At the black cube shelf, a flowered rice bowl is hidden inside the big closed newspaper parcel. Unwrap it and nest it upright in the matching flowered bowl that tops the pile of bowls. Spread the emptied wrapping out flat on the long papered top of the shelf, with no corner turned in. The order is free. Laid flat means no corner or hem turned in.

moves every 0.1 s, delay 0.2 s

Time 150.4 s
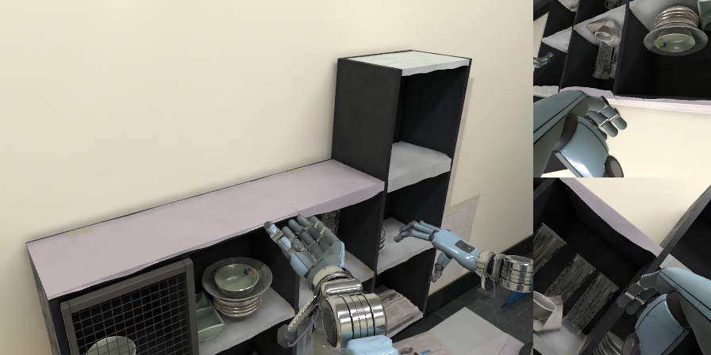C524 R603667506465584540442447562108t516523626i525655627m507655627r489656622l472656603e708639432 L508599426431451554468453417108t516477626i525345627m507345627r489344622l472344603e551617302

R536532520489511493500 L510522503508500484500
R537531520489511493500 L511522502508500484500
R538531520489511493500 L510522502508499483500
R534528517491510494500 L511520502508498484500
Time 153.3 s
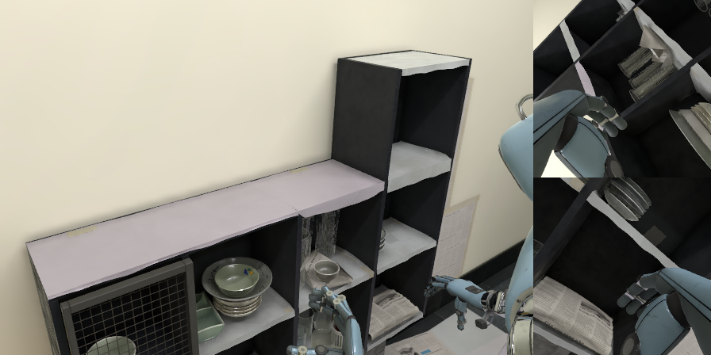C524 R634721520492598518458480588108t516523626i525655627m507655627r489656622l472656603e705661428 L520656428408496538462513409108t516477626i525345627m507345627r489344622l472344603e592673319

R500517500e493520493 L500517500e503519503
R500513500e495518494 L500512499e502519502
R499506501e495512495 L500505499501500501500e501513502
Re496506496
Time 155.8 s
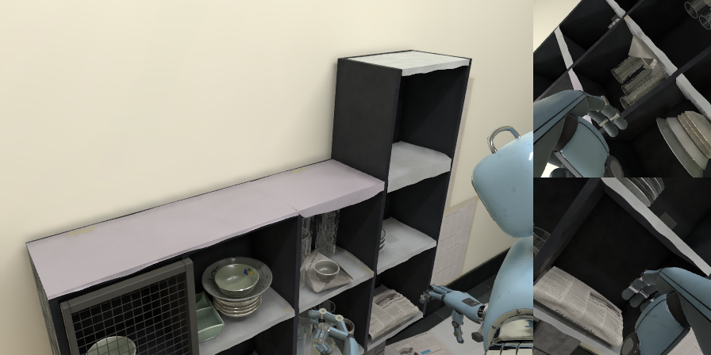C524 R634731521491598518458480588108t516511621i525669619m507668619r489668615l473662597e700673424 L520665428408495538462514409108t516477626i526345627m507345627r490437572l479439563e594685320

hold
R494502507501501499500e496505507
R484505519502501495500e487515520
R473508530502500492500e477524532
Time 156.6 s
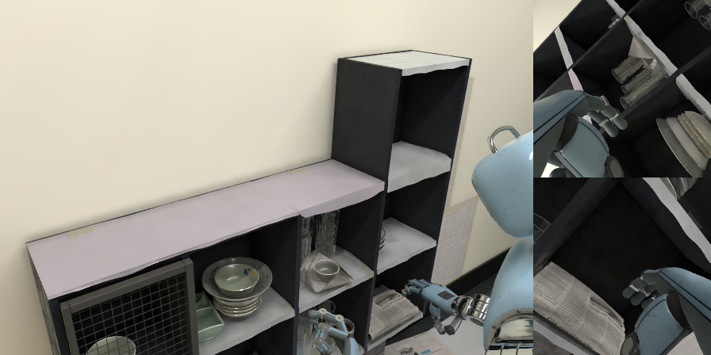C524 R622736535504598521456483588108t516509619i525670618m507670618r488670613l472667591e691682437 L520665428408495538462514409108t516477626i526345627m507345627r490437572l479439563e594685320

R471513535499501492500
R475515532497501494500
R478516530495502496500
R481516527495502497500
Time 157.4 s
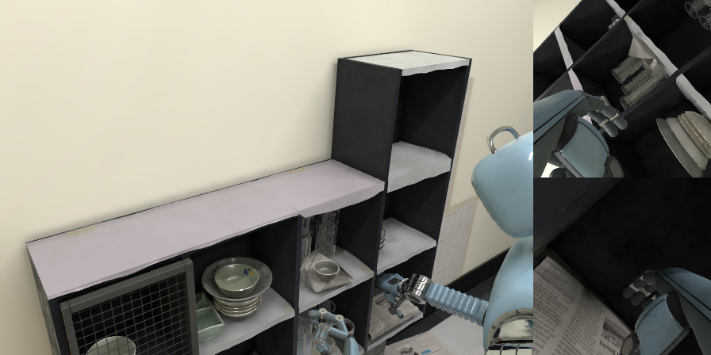C524 R602748562523597512458499591108t516509619i525670618m507670618r488670613l472667591e661690469 L520665428408495538461514409108t516477626i526345627m507345627r490437572l479439563e594685320

hold
R500510499
R500520499
R500524499
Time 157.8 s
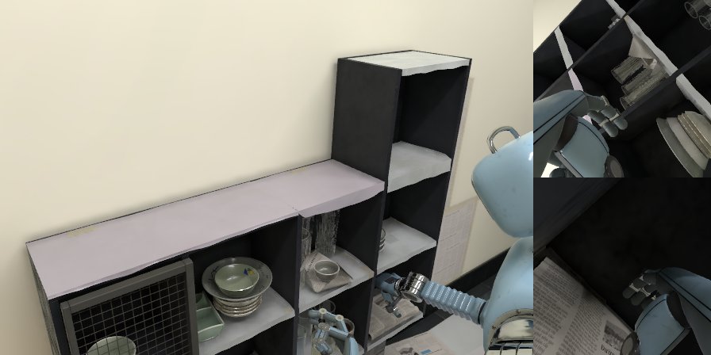C524 R601749563523597511458500591108t516509619i525670618m507670618r488670613l472667591e659689471 L520665428408495538461514409108t516477626i526345627m507345627r490437572l479439563e594685320

R500523500
R500523500
R500520500
R500511499
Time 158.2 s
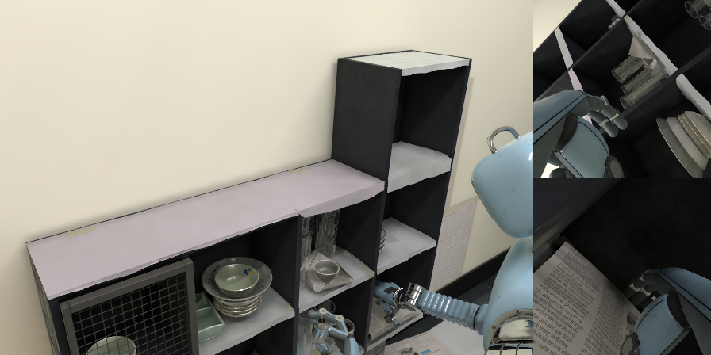C524 R602760563523597511458500591108t516509619i525670618m507670618r488670613l472667591e655690470 L520665428408495538462514409108t516477626i526345627m507345627r490437572l479439563e594685320

R500504499
hold
Rt501499500
Rt500504502i500495504m500495504r500495504l500497504
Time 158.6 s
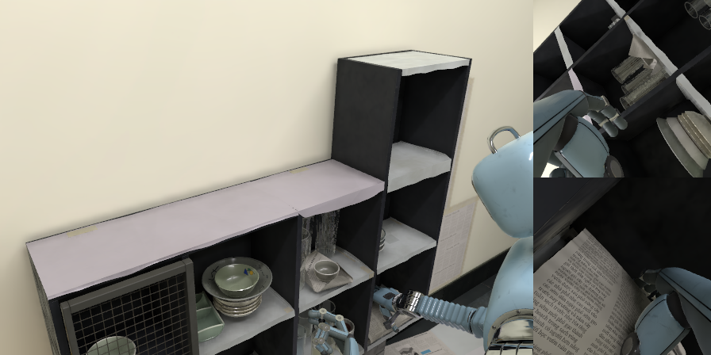C524 R601764563523597511458500591108t516509619i525670618m507670618r488670613l472667591e651691470 L520665428408495538462514409108t516477626i526345627m507345627r490437572l479439563e594685320

Rt500503502
Rt500503502i500495504m500495504r500495503
Rt500505503i500495503m500494503r500495503l500496504
Rt500505503i500495503m500494503r500495503l500496505
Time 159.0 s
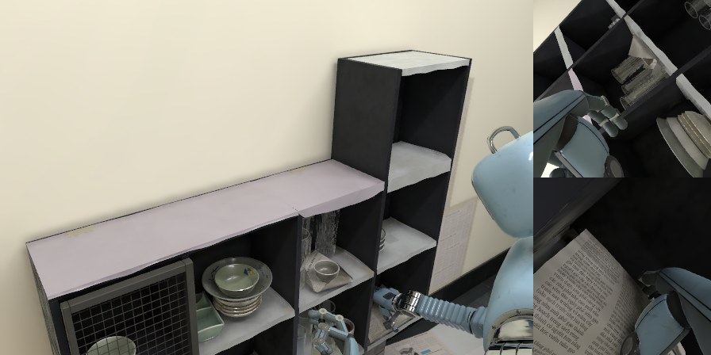C524 R601764563523597511458500591108t516512621i525666621m507666622r489666617l472665594e651691470 L520665428408495538462514409108t516477626i526345627m507345627r490437572l479439563e594685320

Rt500505503i500495503m500494503r500495503
Rt500502501i500499500m500495503r500495503l501494506
Rt500499499m500495503r500495503
Rm500495501r500495502
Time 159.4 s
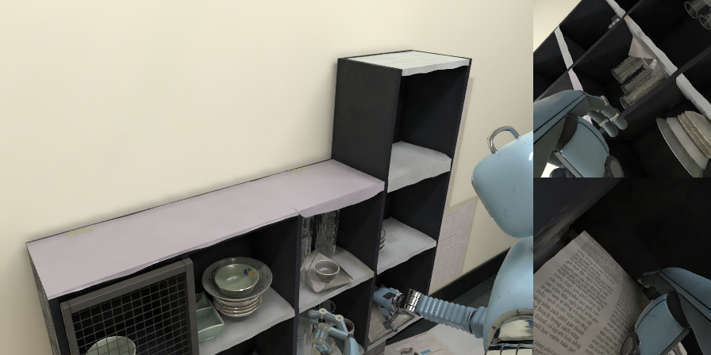C524 R601764563523597511458499591108t516516624i525663623m507658626r489661620l472660599e651691470 L520665428408495538462514409108t516477626i526345627m507345627r490437572l479439563e594685320

Rm500495500r500495501l500497503
Ri500501500m500495500r500495501
Rm500495500r500498501l500497503
Rm500495500l500497503
Rm500495500
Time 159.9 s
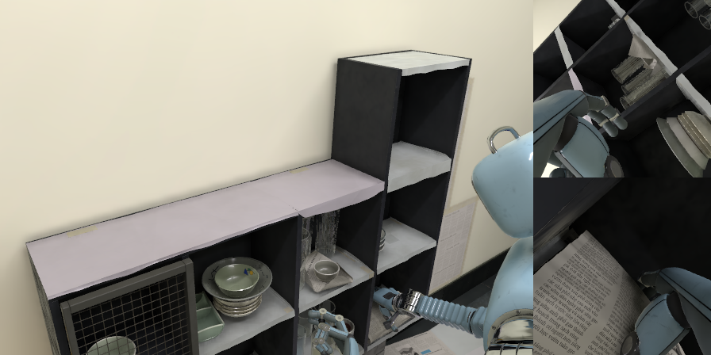C524 R601764563523597511458499591108t516513622i525663622m506651627r488656622l472655603e651691470 L520665428408495538462514409108t516477626i526345627m507345627r490437572l479439563e594685320

Rt500502501m500499501
Rt500506502i500497501m500498501l499500500
Rt500508503i500495502m500497501
Rt500510504i500494503m500495501r501498501
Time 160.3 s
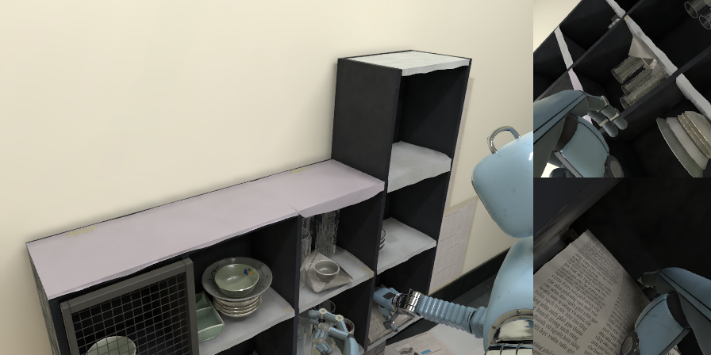C524 R601764563523597511458499591108t516513622i525664622m506649627r488656622l473653605e651691470 L520665428408495538462514409108t516477626i526345627m507345627r490437572l479439563e594685320

hold
Rt499507502i500495503m500494501l499499501
Rt499506502i500494503m501493500l499497500
Rt499507502i500494503m501493500l500496500
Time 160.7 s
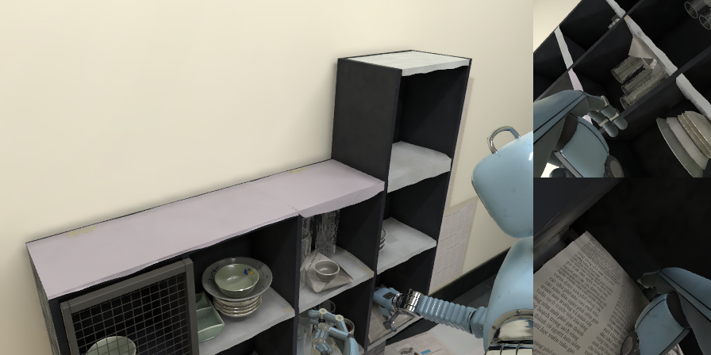C524 R601764563523597512458499591108t517522626i525659625m506648627r488655623l473652606e651691470 L520665428408495538462514409108t516477626i526345627m507345627r490437572l479439563e594685320

hold
hold
R501498500
R501494499i499494503m500493501
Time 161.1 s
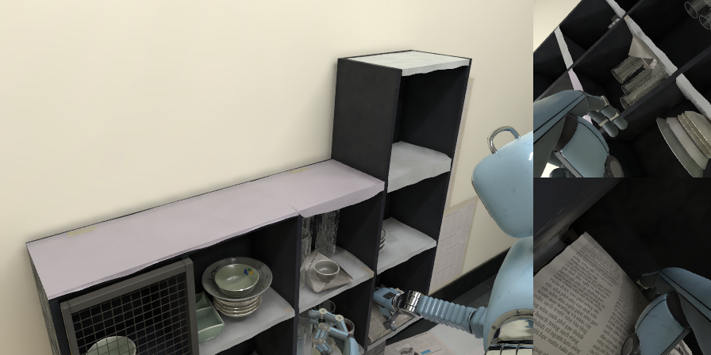C524 R601764563523597512458499591108t516524627i525657626m506646627r489654623l473650605e651691470 L520665428408495538462514409108t516477626i526345627m507345627r490437572l479439563e594685320

R500491500t500506501l500498501
R499490500m500494500
R500488500
R500485500t500506501i500495502m500494500l500498501
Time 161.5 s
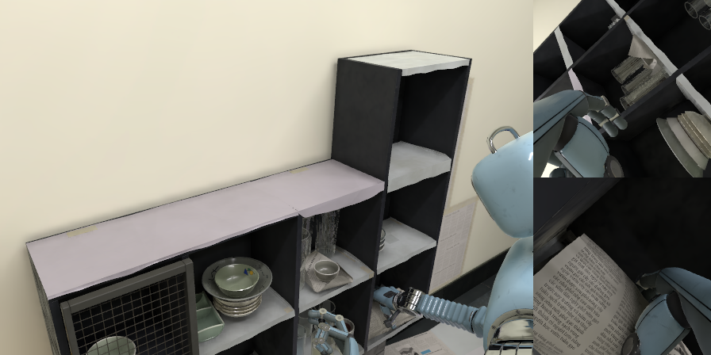C524 R601762563523597511458500591108t516526627i525655627m506644628r489654623l473649606e653691470 L520665428408495538461514409108t516477626i526345627m507345627r490437572l479439563e594685320

R500479499
R502473498t500506501e516496502
R505469494m500493500
R508469488t500506501i500495502l500498500
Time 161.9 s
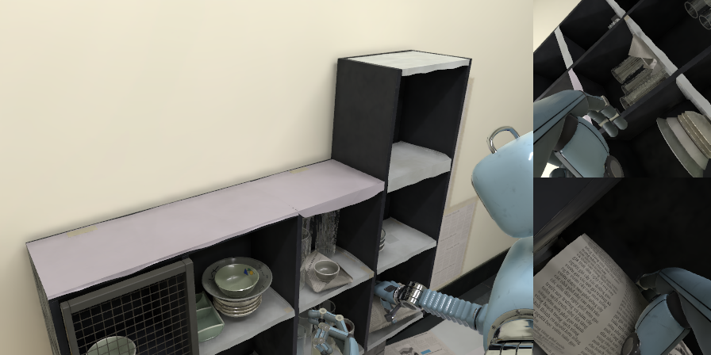C524 R601755563523597511458500591106t516527627i525654627m506644628r489654623l473648606e656690470 L520665428408495538462514409108t516477626i526345627m507345627r490437572l479439563e594685320

R516476478
R523485468
R528492461t500506501l500498501
R529494459500500500500i499495502
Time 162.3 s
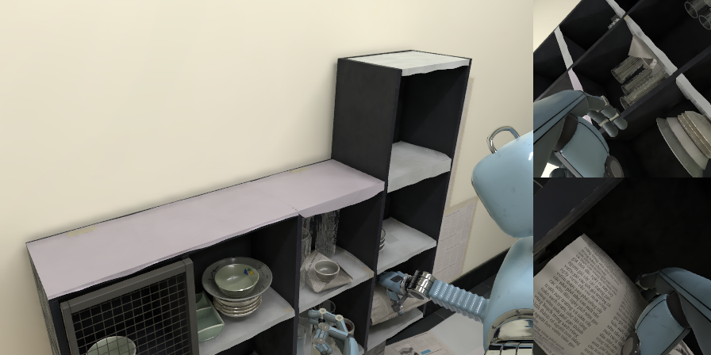C524 R605743557523597511458499591105t516527627i525654627m506644628r489654623l473647605e666689467 L520665428408495538462514409108t516477626i526345627m507345627r490437572l479439563e594685320

R529495459m500493500
R529495459
R525493457l500498501e528488463
R519489456
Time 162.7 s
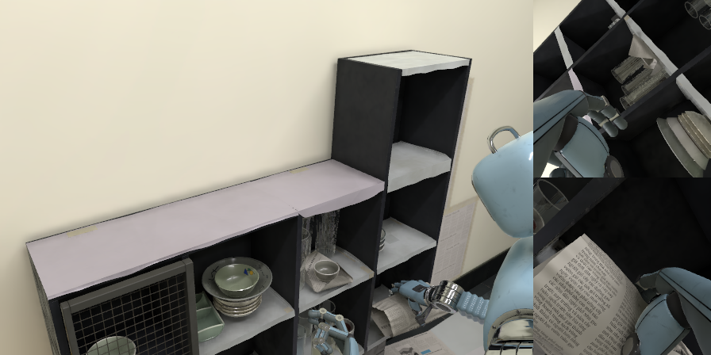C524 R617740540523597512458499591104t517528627i525653627m506644628r489654623l473647605e680688450 L520665428408495538461514409108t516477626i526345627m507345627r490437572l479439563e594685320

R504481459
R486474464
R474471470 L500500500
R469470475e483510498
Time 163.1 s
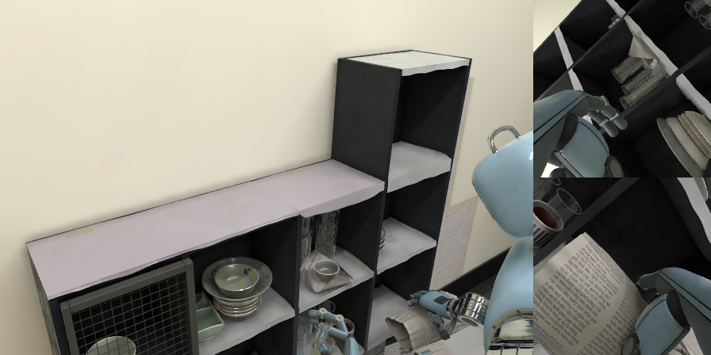C524 R625734521523597512458499591104t517527627i525653627m506643628r489654623l473647605e689684434 L520665428408495538461514409108t516477626i526345627m507345627r490437572l479439563e594685320

R472474480e488508510
R478480485e489507511
R487488491e491505506
hold
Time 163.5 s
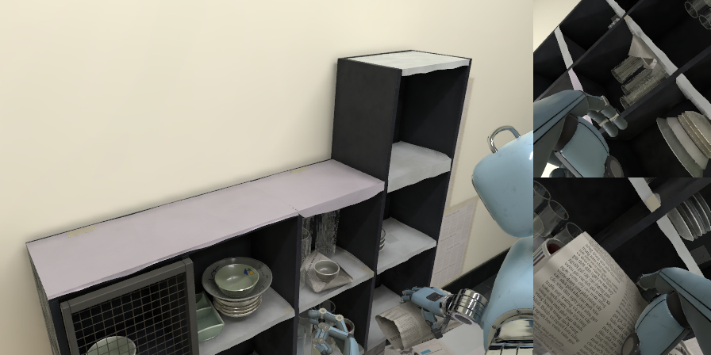C524 R613722510523597512458499591104t517527627i525653627m506643628r489654623l473647605e684687432 L520665428408495538462514409108t516477626i526345627m507345627r490437572l479439563e594685320

R499499500
hold
hold
R500497500 L500497499
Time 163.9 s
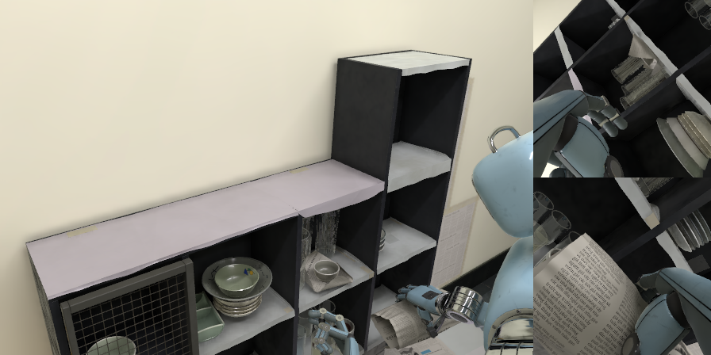C524 R609719508523597511458499591104t517527627i525653627m506643628r489654623l473647605e681688434 L520665428408495538462514409108t516477626i526345627m507345627r490437572l479439563e594685320

R500493500e496497493 L500493499e501496501
R500488500e493493489 L500488500e502492502
R500484500e493488489 L501484500e502488503
R499480500500500501500e494485491 L501480500e502484502
R500476500e494483492 L500476499e501483502
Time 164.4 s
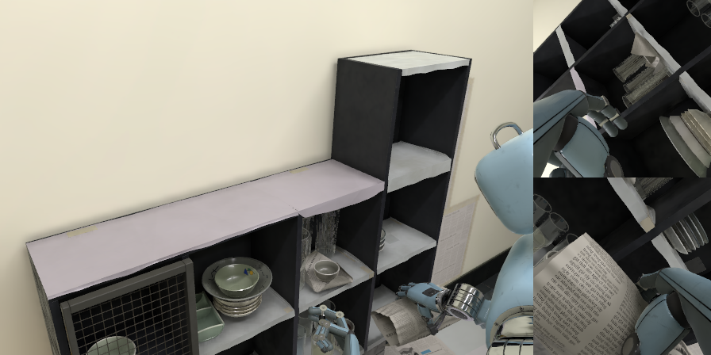C524 R609716508523597511458499591104t517527627i525653627m506643628r489654623l473647605e680687431 L520662428408495538461514409108t516477626i526345627m507345627r490437572l479439563e594683321

R501473500501500500500e493484493 L500473499500500501500e500483503
R500474499e493484494 L500475500e500484503
R500477499e494484496 L500478500e501484503
R500481500e496483496 L500481500e502483502
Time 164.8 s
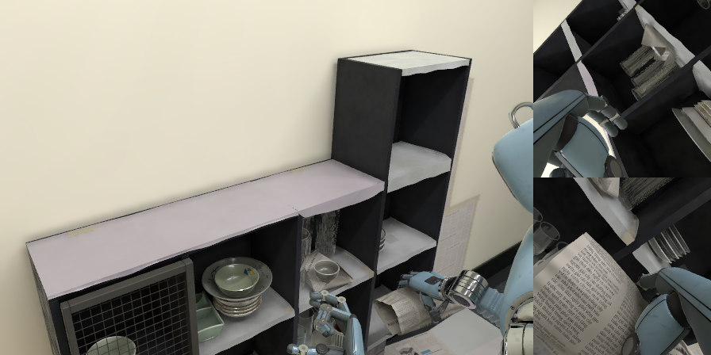C524 R609706508522597512458498591104t517527627i525653627m506643628r489654623l473647605e677680428 L520652428408494538461514409108t516477626i526345627m507345627r490437572l479439563e594676322

R500481500e496482497 L500481500e502482502
R500479500e496482497 L501479500e502482502
R500479500e496482497 L501480500e502482502
R500479500e496482497 L500480500e501482502
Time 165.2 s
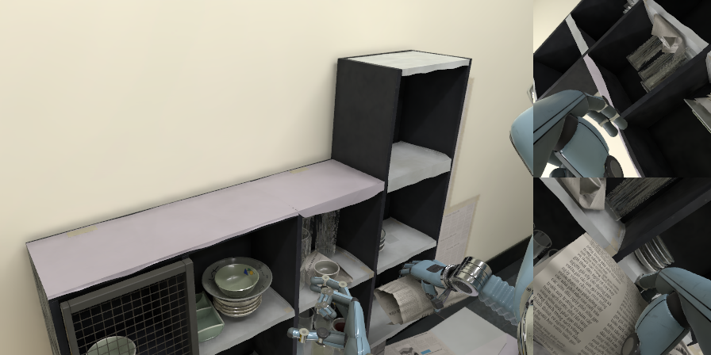C524 R609696508522597512458498591104t517527627i525653627m506643628r489654623l473647605e675672426 L520642428408494538461513409108t516477626i526345627m507345627r490437572l479439563e595668323

R500480500e497482497 L500480500e501482502
R500479500e496482497 L500480499e501482502
R500479500e496482497 L500480500e501482502
R500479499e496481497 L500480500e501482502
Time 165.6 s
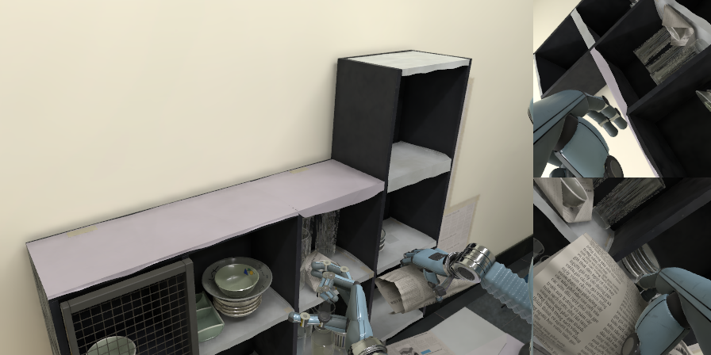C524 R609687508522597512458498591104t517527627i525653627m506643628r489654623l473647605e673664425 L520633428408494538461513409108t516477626i526345627m507345627r490437572l479439563e595660324

R500480499e497481497 L500481500e501481502
R501480500e497481497 L500480500e501481502
R501480500e497481497 L500480500500500499500e501481502
R500480500e496481497 L500480500e501481502
